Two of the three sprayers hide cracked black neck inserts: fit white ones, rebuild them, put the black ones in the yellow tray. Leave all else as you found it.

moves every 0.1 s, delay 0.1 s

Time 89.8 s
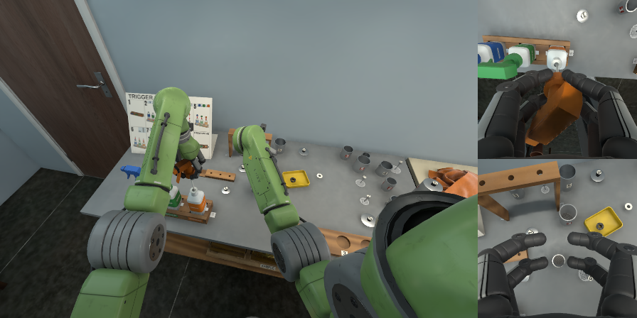C548 R522659395521582553593500463024t518479631i518520631m482521631r482479631e534618288 L462641359500600500599500484011t518513646i518486646m482486645r482514646e457594284 E478548

L498540497501483500500i504515493m504510496r504486494
L498535497503487500500t499491497i504517493m504512495r504484493
L499526496507493499500t499490496i504519491m505514494r504482492
L499517495509498499500t499491496i504517492m504512495r504484493
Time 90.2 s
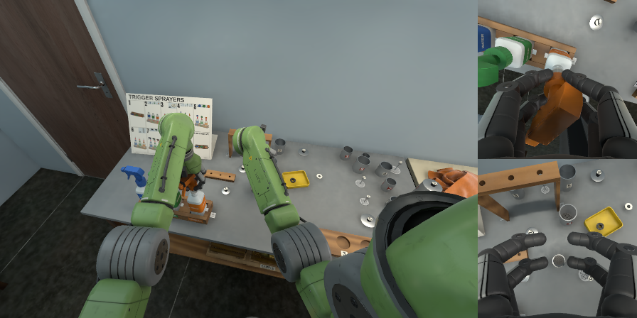C548 R522660395521582553593500463024t518479631i518520631m482521631r482479631e534617288 L461659359500600502600500508010t518513646i518486646m482486645r482514646e456604281 E478548

L499510495508500500500t499494498i504514495m504509497r504487495
L499506496506500500500i504514495m504509497r504487495
L500505497i504514495m504509497r504487495
L500504499t499493497i504514494m504509497r504487495
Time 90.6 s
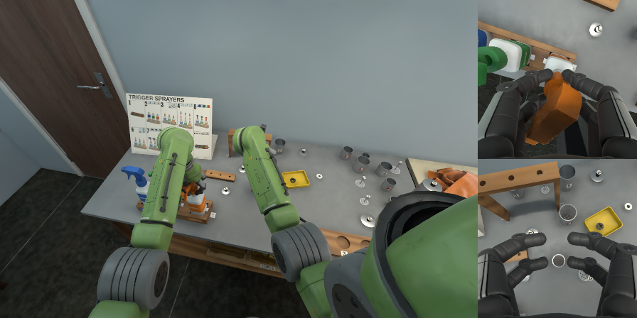C548 R522660395521582553593500463024t518479631i518520631m482521631r482479631e534617288 L461663358501599512600498508011t518513646i518486646m482486645r482514646e456613274 E478548

L500503500i504515494m504509497r504486495
L500501500t499494498i504512495m504507498r504489496
L500499501499500500500i504512495m504507497r504489496
L500500501498500500500t499495498i504512495m504507497r504489496
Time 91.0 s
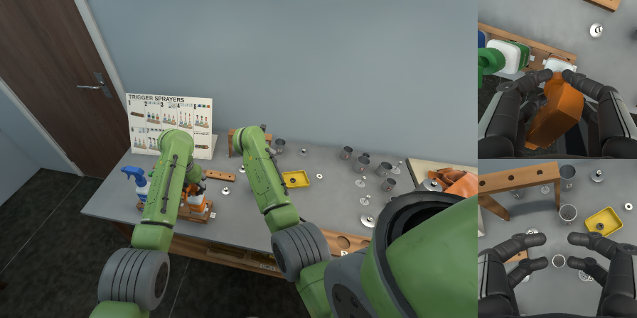C548 R522660395521582553593500463024t518479631i518520631m482521631r482479631e534617288 L461664358501599512600498508011t518513646i518486646m482486645r482514646e456613274 E478548

L500500501496500500500i504511495m504507497r504490496
L499501501494500500500i503511496m504506498r504490496
L499501501494500500500i503511496m504506498r504490496
L500501499495500501500i503512496m504507498r504489496
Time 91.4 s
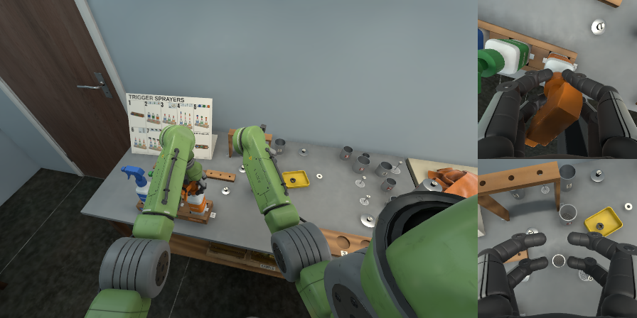C548 R522660395521582553593500463024t518479631i518520631m482521631r482479631e534617288 L461665359501600505600499509011t518513646i518486646m482486645r482514646e456610278 E478548

L500501498496500501500i503512495m504507498r504489496
L499502498497500500500i503512495m504507497r504489495
Li503512495m504507497r504489496
L499500498i503511496m504507498r504489496
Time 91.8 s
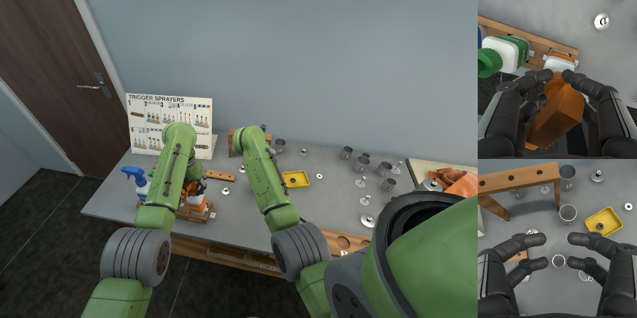C548 R522660395521582553593500463024t518479631i518520631m482521631r482479631e533617288 L461666359500600500600500509011t518513646i518486646m482486645r482514646e456607281 E478548

Lt499494497i504512495m504507497r504488495
Lt499493497i504513495m504508497r504487495
Lt499492497i504515494m504510496r504485494
Lt499490496i504517492m504512495r504483492
L499499498500503500500t499488495i504519491m504515494r504480491
L499499498500510500500i504519491m504515494r504481492
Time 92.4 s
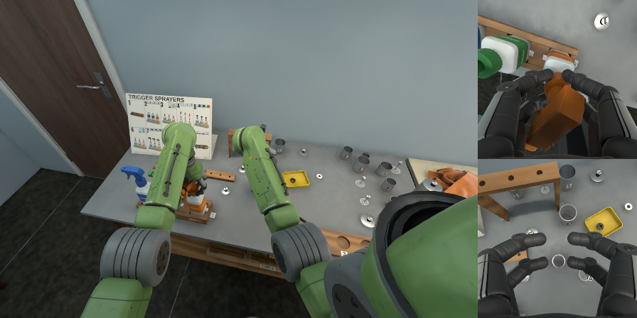C548 R522660395521582553593500463024t518479631i518520631m482521631r482479631e533617288 L461666359500600500600500508010t518513646i518487646m482486645r482514646e456607281 E478548

L499498498500520500500i504519491m504514494r504481492
Re499499502 L499498498500533500500t499489495i504518492m504513494r504482492e500507502
L499498498500543500500i504518492m504513494r504482492
L499498498500550500500t499490496i504518493m504512495r504482493
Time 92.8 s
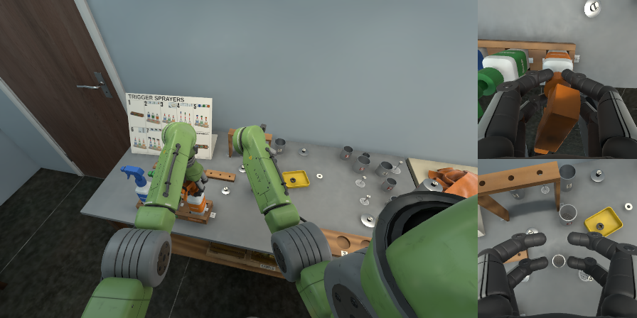C548 R522660395521582553593500463024t518479631i518520631m482520631r482479631e534617288 L461666359500600500598500481010t519513646i518487646m482487645r482514646e456608282 E478548

L499499498500553500500i504518492m504512495r504482492
L499499498501554500500i504518492m505512495r504482492
L499499498500554500500i504517492m505512495r504483493
L499499498500554500500t498491496i504517492m505511495r504484493
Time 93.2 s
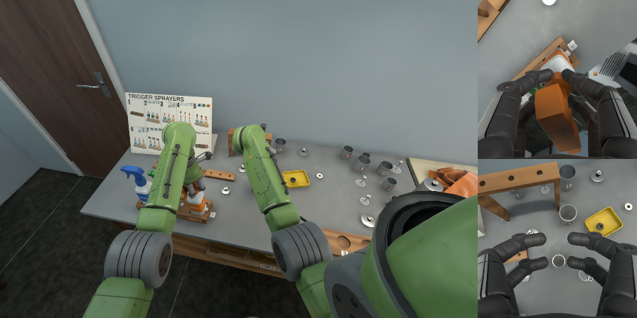C548 R522659395521582553593500463024t518479631i518520631m482521631r482479631e534616288 L461665359500600500560500420010t519512646i518487646m482487645r482514646e456611282 E478548

L499499498500554500500i504516493m505511496r504484493
L499499498500554500500i504516493m505510496r504485493
L499499498500554500500i504516493m505511495r504485493
L499499498500554500500i504516493m505511495r504485493
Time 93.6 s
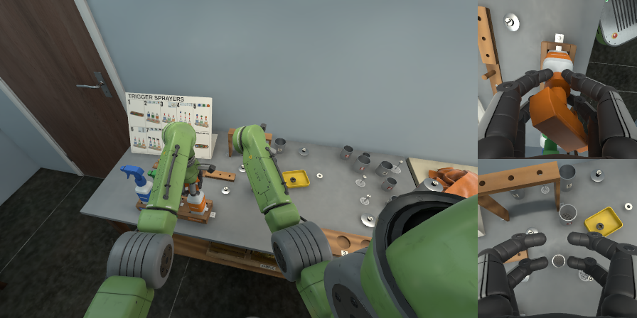C548 R522659395521582553593500463024t518479631i518520631m482521631r482479631e533616288 L461665359500600500478500402010t518512646i518486646m482486645r482514646e456613282 E478548

L499499499500554500500i504516493m505512495r504484493
L499499499500554500500i504518492m505513495r504484493
L499499498500554500500t499490496i504518492m505513495r504483493
L500499499500554500500i504518492m505513495r504483493
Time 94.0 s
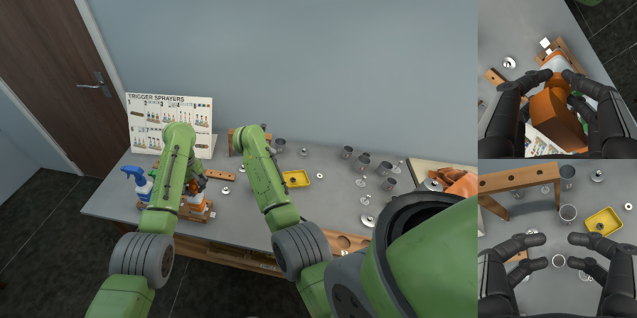C548 R522659395521582553593500463024t518479631i518520631m482521631r482479631e534616288 L461665359500600500417500445010t518512646i518486646m482486645r482514646e456615283 E478548

L500499499500554500500i504518492m505513495r504483493
L500499498500554500500t499491496i504518492m505513495r504484493
L499499498501554500500i504517492m505512495r504484493
L499499498501554500500i504516493m505511496r504485494
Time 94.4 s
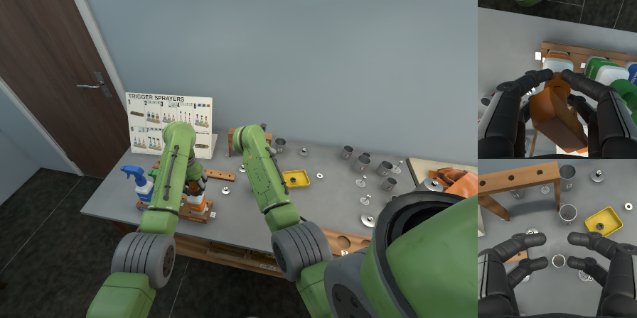C548 R522659395521582553593500463024t518479631i518520631m482521631r482479631e534616288 L461666359500600500402500518010t519512646i518486646m482486645r482514646e456616283 E478548

L500499498500554500500t498492497i504516493m505511496r504485494
L500499498500555501500i504516493m505511495r504485493
L499499498500555500500i504516493m505511495r504485493
L499499498500554500500i504515494m505510496r504485494
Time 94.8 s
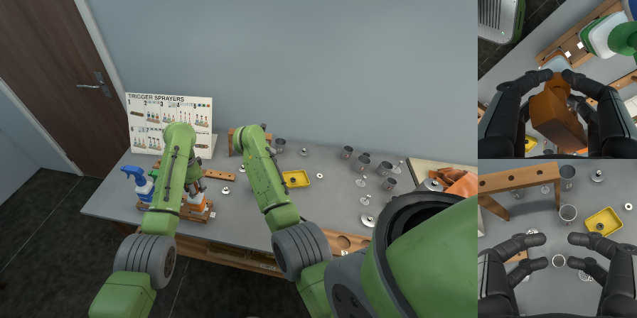C548 R522659395521582553593500463024t518479631i518520631m482521631r482479631e534616288 L461666359500600500435500576010t518512646i518486646m482486645r482514646e456618283 E478548

L499499498500551500500i504515493m505510496r504486494
L500499498500545500500i504515493m505510496r504486494
L500499498500536500500i504515494m505510496r504486494
L499499498500525500500t499494497i504513495m504508497r504488495
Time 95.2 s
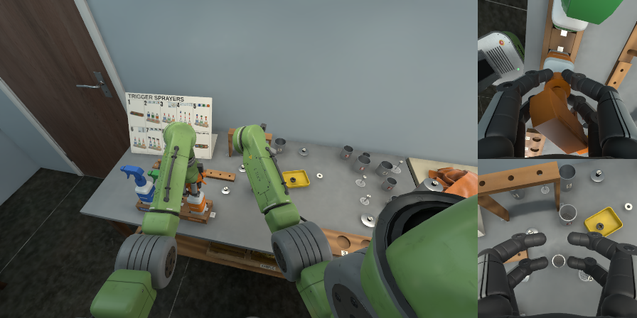C548 R522659395521582553593500463024t518479631i518520631m482521631r482479631e533616288 L461666359500600500501500600010t518513646i518487646m482486645r482514646e456619283 E478548

L499498498500515500500t499495498i504510496m504505498r504490496
Li504511496m504506498r504490496
Lt499493497i504513495m504508497r504487495e499505501
Lt499491496i504516493m504511495r504484493
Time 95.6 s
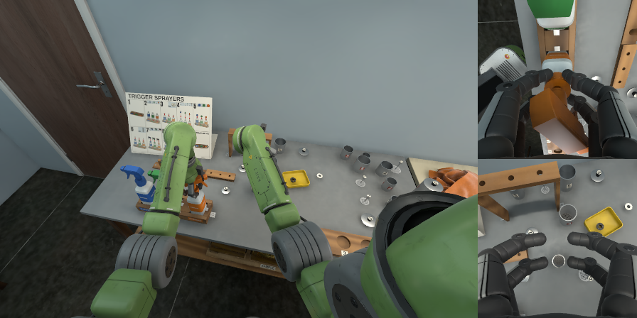C548 R522659395521582553593500463024t518479631i518520631m482521631r482479631e534616288 L461666359500600500526501597011t518513646i518486646m482486645r482515646e457619283 E478548

Lt499490496i504518492m504513495r504482493
Lt499489495i504519491m504514494r504481492
Lt499494498i502511496m503508497r502490496
Lt500499500i500501500m500501500r500499500
Lt500501500i500499500m500499500r500501500
L499499498500499499500t500502500i500498500m500498500r500501500
L499499498500492499500t500502500m500498500r500502500
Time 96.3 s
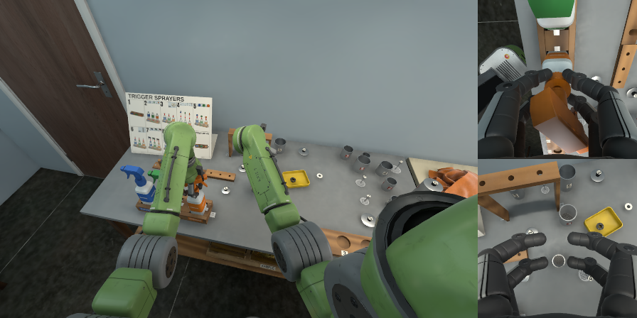C548 R522659395521582553593500463024t518479631i518520631m482520631r482479631e534616288 L461666359500600500526500597013t519514646i518485647m482485645r482516646e456620284 E478548

L500499498500479500500t499503500i500498500m500497500r500502500
L500499498500467500500t499510500i500491500m500490501r500508500
L500499498500461500500t500514500i500487500m500486501r500513500
L499496498500466500500t500511500i500490500m500490501r500509500
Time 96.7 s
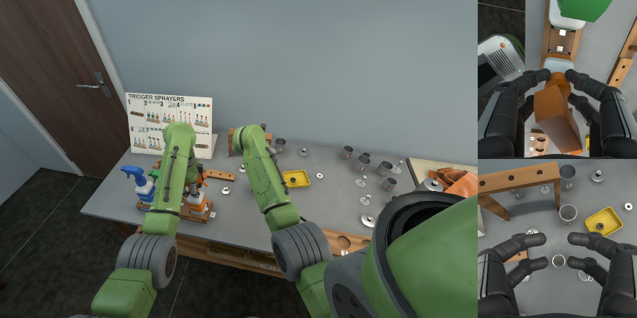C548 R522659395521582553593500463024t518479631i518520631m482521631r482479631e534616288 L461665359500600500499500600021t518519646i518482647m482481646r482519646e456620284 E478548

L499489499500482500500t500504500m500496500
L499478499500494500500
L500466499t500499500e500488506
Re499502502 L499456499500499500500e500479508
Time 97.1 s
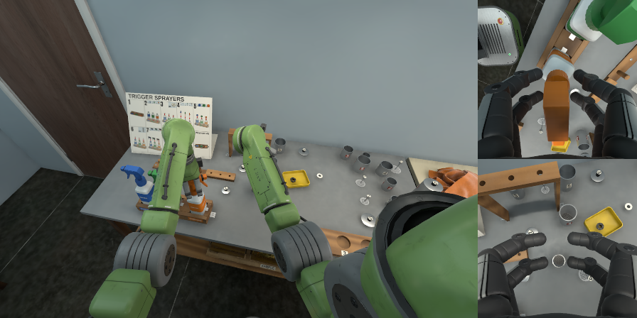C548 R522659395521582553593500463024t518479631i518520631m482521631r482479631e534616288 L461661359500600500469500595041t518529646i518472647m482472646r482528646e456617284 E478548

L497449499500499500500
L494454499500489500500
L490474499500470500500
L486490501500455500500
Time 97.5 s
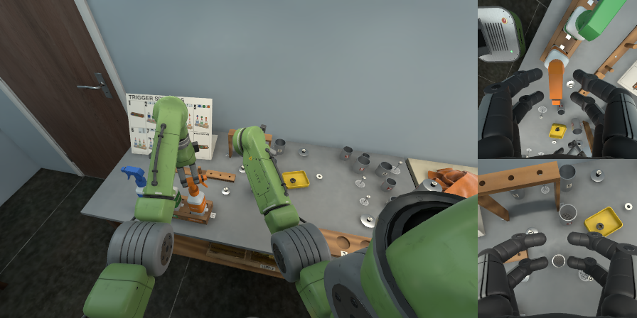C548 R522660395521582553593500463024t518479631i518520631m482521631r482479631e533618288 L460644359500600500463500593040t518528646i518472647m482472646r482528646e456608286 E478548

L483499502499449500500
L482500502500448500500
L482500502500448500500
L483501501500448500500
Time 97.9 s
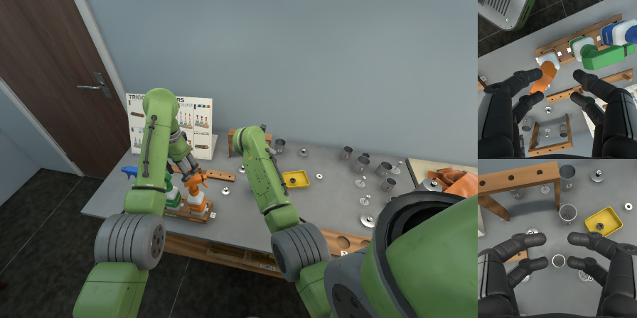C548 R522660395521582553593500463024t518479631i518520631m482521631r482479631e534618288 L455642360500600500417500556040t518528646i518472647m482472646r482528646e453602287 E478548

L482500502500448500500
L482501502501448500500
L482501502501448500500
L482503501500448500500
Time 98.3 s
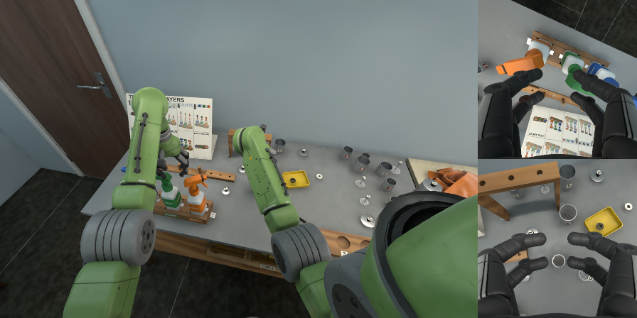C548 R522660395521582553593500463024t518479631i518520631m482521631r482479631e534618288 L447642362500600500403500476040t518528646i518472647m482472646r482528646e450598287 E478548

L482503502500449500500
L483503502500451500500
L485501502500456500500
L489501500500465500500
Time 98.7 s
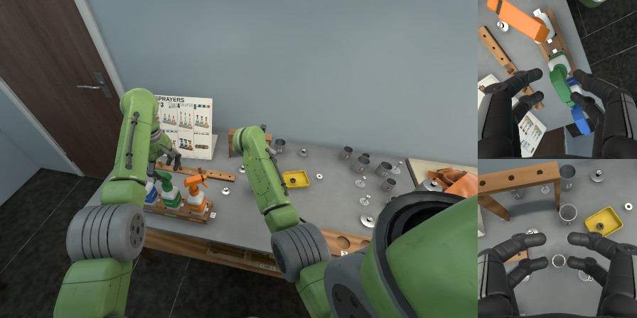C548 R522660395521582553593500463024t518479631i518520631m482520631r482479631e534618288 L440644363500600500437500422040t518528646i518472647m482472646r482528646e446594287 E478548

L492500500501476501500
L496500499501486501500
L498500499500494500500
L499500498500498500500
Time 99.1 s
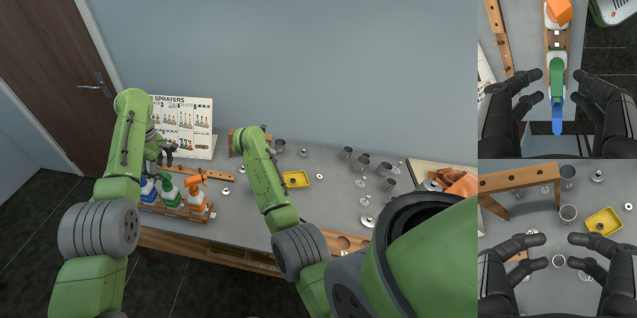C548 R522660395521582553593500463024t518479631i518520631m482520631r482479631e534618288 L436644364500600500477500403040t518528646i518472647m482472646r482528646e445591287 E478548

R500499499
hold
hold
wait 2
L501499499
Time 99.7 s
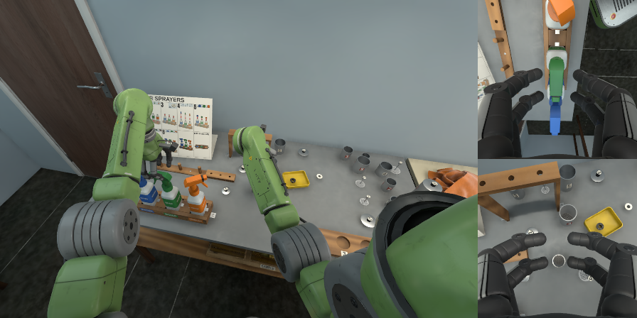C548 R522660395521582553593500463024t518479631i518520631m482521631r482479631e534618288 L435645364500600500481500402040t518528646i518472647m482472646r482528646e445591287 E478548

hold
hold
L500499498
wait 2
L500507498
L500516498e499513501
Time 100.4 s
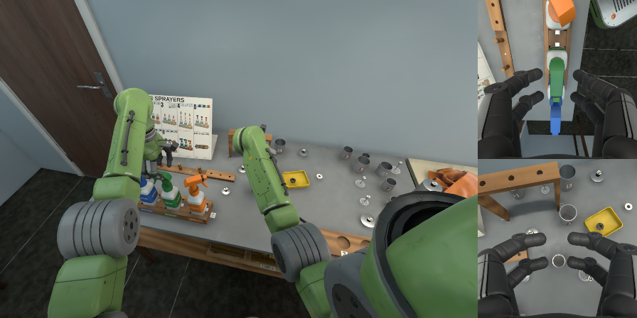C548 R522660395521582553593500463024t518479631i518520631m482520631r482479631e534618288 L436644364500600500480500402040t518528646i518472647m482472646r482528646e445591287 E478548

Re499497502 L500528498
L500535499
L500538499
L500539498
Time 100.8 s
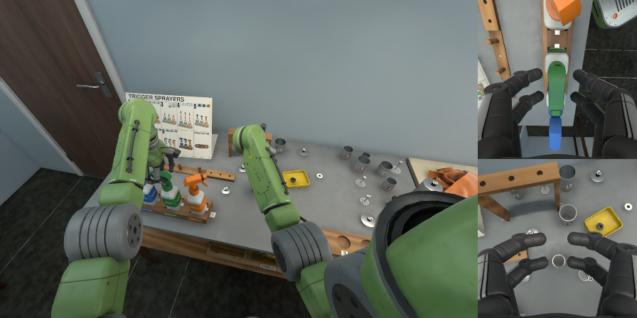C548 R522659395521582554593500463024t518479631i518520631m482520631r482479631e534617288 L436654364500600500481500402040t518528646i518472647m482472646r482528646e445597287 E478548

L500528499
L500518499
L500509498
L500503498
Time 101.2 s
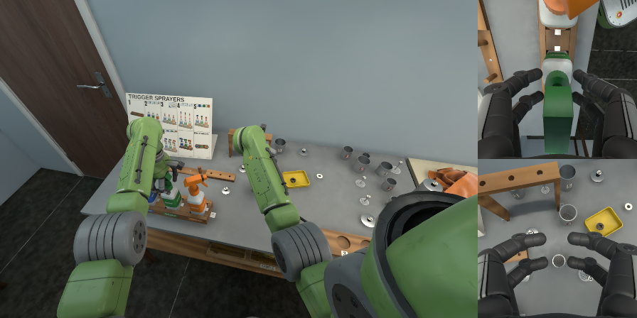C548 R522660395521582553593500463024t518479631i518520631m482521631r482479631e534617288 L436666364500600500480499402040t518528646i518472647m482472646r482528646e445603287 E478548

hold
hold
hold
L500499498500499500500t500498500i500503500m500502500r500498500
L500499498500497500500t500492500i500508500m500508500r500492500
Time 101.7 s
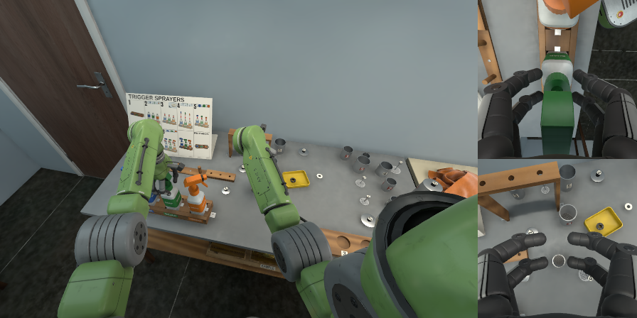C548 R522659395521582553593500463024t518479631i518520631m482521631r482479631e534617288 L436668364500600500480500402040t518528646i518472647m482472646r482528646e445603287 E478548

Lt500488500i500512500m500511500r500488500
Lt500489500i500511500m500511500r500488500
L500499499500499500500t500497499i500506499m500505499r500495499
Lt500499500i500502500m500500501r500499500
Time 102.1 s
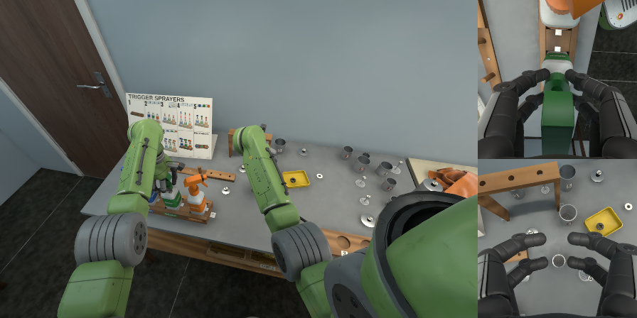C548 R522659395521582553593500463024t518479631i518520631m482521631r482479631e534617288 L436668364500600500483500401017t518516646i518483647m482482647r482517647e445603287 E478548

Lt500498500i500503499m500503499r500497499
L500499498500499500500t500494498i500508497m500509497r500491497
L500499498501493500500t500494498i500509497m500510497r500490497
L500499498501485500500t500493497i500510496m500511496r500489496e499501501
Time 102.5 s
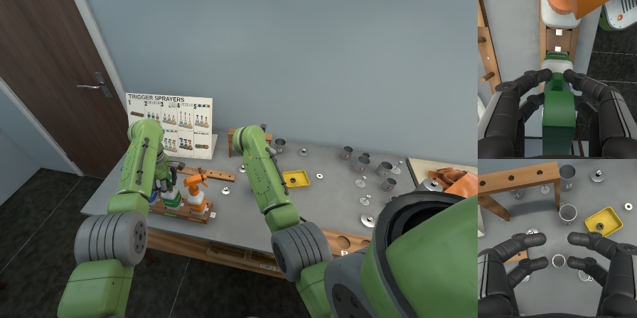C548 R522659395521582553593500463024t518479631i518520631m482520631r482479631e534617288 L436668364500600500485499401013t518515646i518486646m482484646r482515646e445603287 E478548

L500498498500472500500t500493498i500511496m500512496r500488496
L500498498500461500500t500492497i500512495m500513495r500487495
L500498498500455500500m500514494
L500498498500453500500t500491496i500514494m500516493r500486494
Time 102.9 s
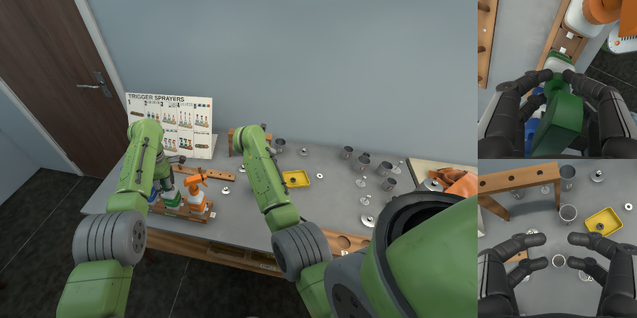C548 R522659395521582553593500463024t518479631i518520631m482521631r482479631e534617288 L436668364500600500528500404011t518514646i518486646m482484646r482514646e445601287 E478548

L500498498501453500500t500490496i500516493m500518493r500484493
L500498498501453500500t500489495i500518492m500519492r500483492
L500498498500453500500
L500498498500453500500
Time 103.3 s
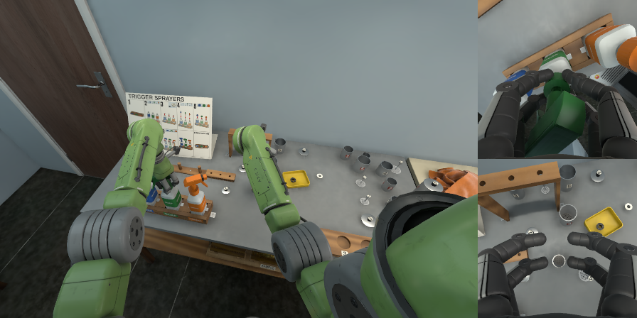C548 R522659395521582553593500463024t518479631i518520631m482521631r482479631e534617288 L436668364500600500582500443010t519513645i518487645m482485646r482514645e445598287 E478548

L500498498500453500500
L500498497501454500500
L500498497501457500500
L500498497500461500500
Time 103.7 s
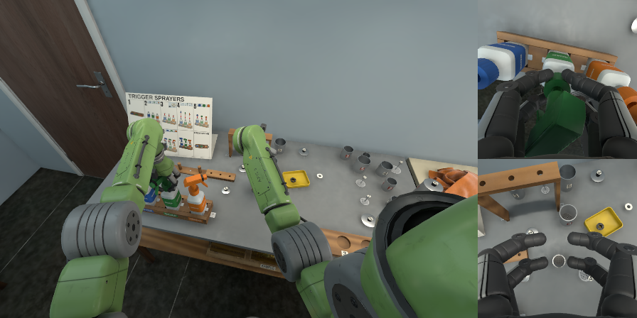C548 R523659394521582553593500463024t518479631i518520631m482521631r482479631e534617288 L436667364500600500600500505010t519513645i518487645m482485646r482514645e445594287 E478548

L500498497500471500500
L500498497500481500500
L501498497500491500500
hold
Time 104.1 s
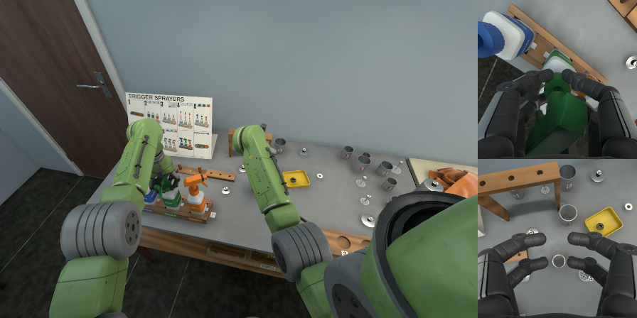C548 R523659394521582553593500463024t518479631i518520631m482521631r482479631e534617288 L436667364500600500592500540009t519513645i518487645m482485646r482514645e445593287 E478548

hold
L500499498500500500500
hold
hold
hold
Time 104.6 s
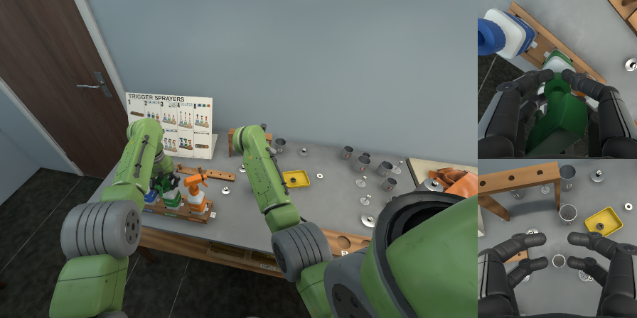C548 R523659395521582553593500463024t518479631i518520631m482521631r482479631e534617288 L436667364500600500590500543009t519513645i518487645m482485646r482514645e445593288 E478548

L500499498500500500500
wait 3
Lr500482493
L500498498500501500500t499492497i500514494m500515494r500485494
L501498497t499500499i500503498m500505498r500495498e500503500
Re499500502 L501498497500502500500t499508501i500493500m500495500r500506500e500507499
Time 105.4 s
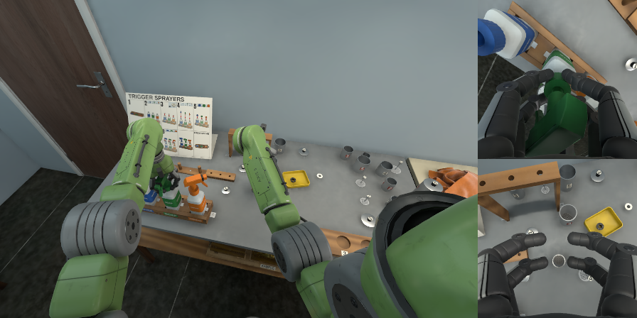C548 R522659395521582553593500463024t518479631i518520631m482521631r482479631e534617288 L436667364500600500591500542009t519513645i518487645m482485646r482514646e445593288 E478548

Re499498502 L501498497500503500500t499510501i500490501m500492501r500509501e500508500
L501498498500508500500t500509501i500490501m500492501r500509501
L500498498501515500500t500504501i500493501r500505501
L500499498500527500500i500498500m500498500
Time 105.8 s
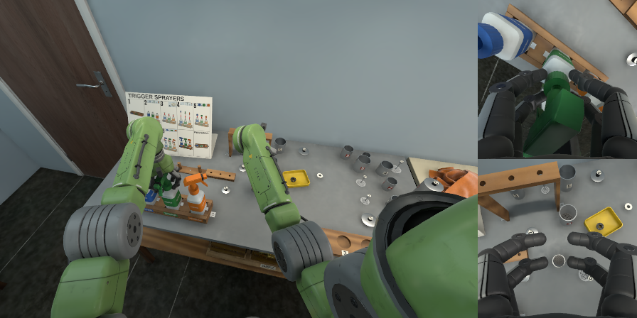C548 R522658395521582553593500463024t518479631i518520631m482521631r482479631e534615288 L436666364500600500594500534030t518523646i518478646m482478647r482523646e445595288 E478548

L499500498500539500500
L500500500500548500500i500501500
L500500499500553500500
L500499498500555500500
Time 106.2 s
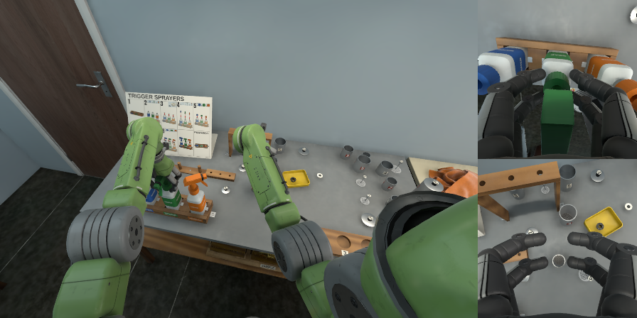C548 R522658395521582553593500463024t518479631i518520631m482521631r482479631e534615288 L436666364500600500599500487031t518523647i518476646m482477647r482523647e445597287 E478548

L500499497500555500500
L500499498500555500500
L500499499500555499500
L499500499500555500500
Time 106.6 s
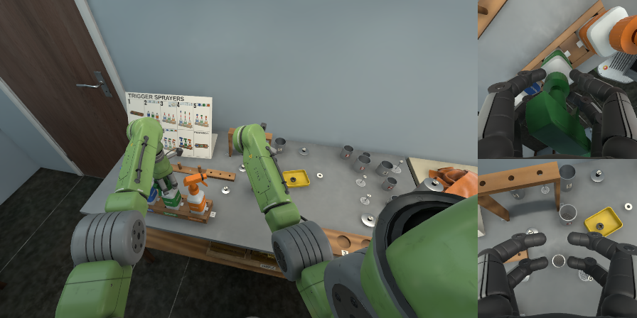C548 R522658395521582553593500463024t518479631i518520631m482521631r482479631e534616288 L436666364500600500553500415030t518523647i518477646m482477647r482523647e445601287 E478548

L499499499500555500500
L500499498500555500500
L500499498500555500500
L500499498500555500500
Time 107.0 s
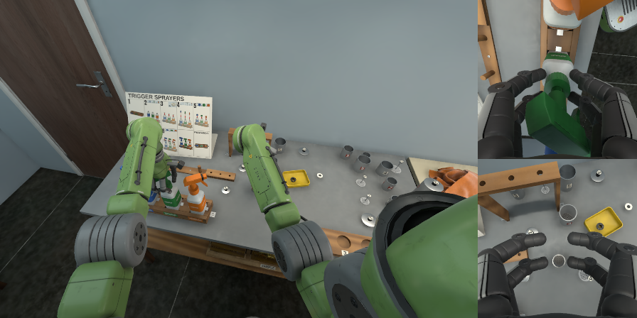C548 R522658395521582553593500463024t518479631i518520631m482520631r482479631e534615288 L436666364500600500477500403030t518523647i518477646m482477647r482523647e445603287 E478548

L500499499500556500500
L500499499500555500500
L500499498500555500500
L500499498500555500500
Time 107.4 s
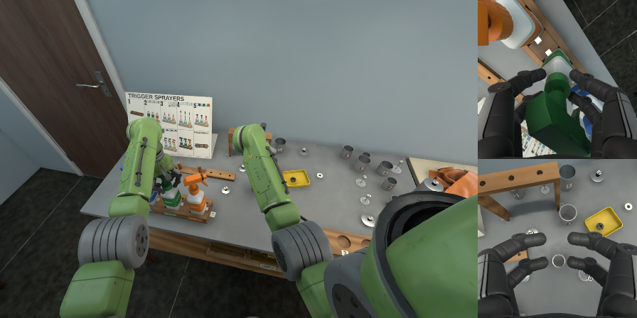C548 R522658395521582553593500463024t518479631i518520631m482521631r482479631e534615288 L436666364500600500415500448030t518523647i518477646m482477647r482523647e445606287 E478548

L500500498500555500500
L500499499500555500500
L500499499500554500500
L500499498500549500500
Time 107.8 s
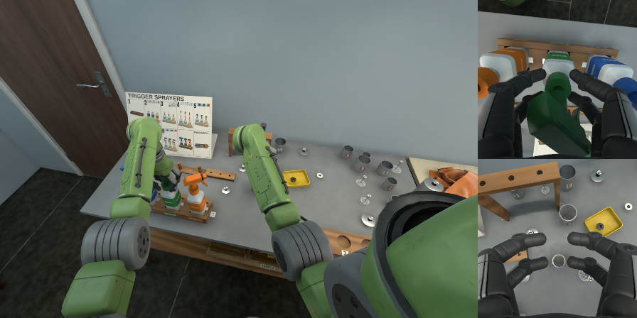C548 R522658395521582553593500463024t518479631i518520631m482521631r482479631e534616288 L436666364500600500403500523030t518523647i518477646m482477647r482523647e445608287 E478548

L500499498500541500500
L500499499500529500500
L500499499500518500500
L500499498501509500500
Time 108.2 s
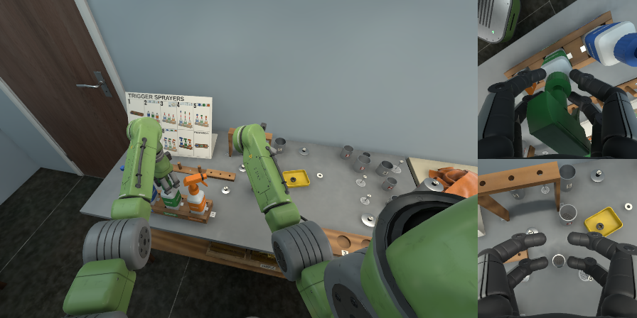C548 R522658395521582553593500463024t518479631i518520631m482521631r482479631e534615288 L436666364500600499427501569030t518523647i518477646m482477647r482523647e445609287 E478548

hold
hold
hold
L500499499500498500500t500494500i500504500m500505500r500495500
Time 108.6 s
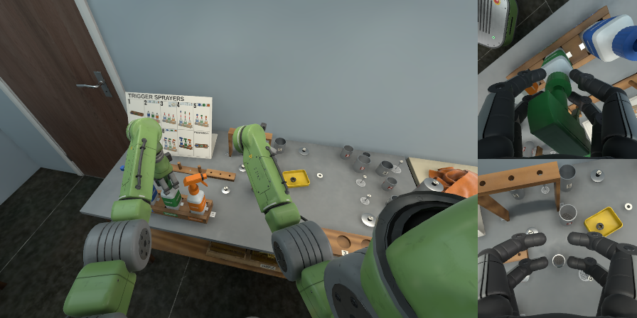C548 R522658395521582553593500463024t518479631i518520631m482521631r482479631e534616288 L436666364500600500431500572030t518523647i518477646m482477647r482523647e445610287 E478548

L500499499500497500500
L500499499500497500500t500494500i500504500m500505500r500495500
Lt500495500i500504500m500505500r500494500
L500499498500499500500t500499500i500504500m500505500
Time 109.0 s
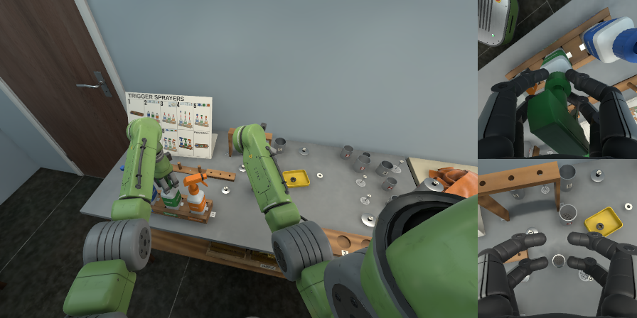C548 R522658395521582553593500463024t518479631i518520631m482520631r482479631e534615288 L436666364500600500429500570021t518517647i518481646m482482647r482518647e445610287 E478548

L500499498500498500500i500504500
L500500498500493500500t500495498i500504499m500504498r500495498
L500499498500485500500t500490496i500508496m500508496r500490495
L500499498500472500500t500488496i500512495m500512495r500486494
